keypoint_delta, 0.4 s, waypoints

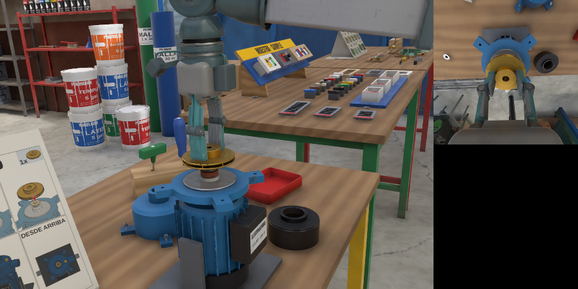R -24 202 609, 0 100 0, 51 0 86, 40. Base. Camera 451, -2 31 95, 100 5 0

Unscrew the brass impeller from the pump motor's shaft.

R500500500492500486508500514 B500500500
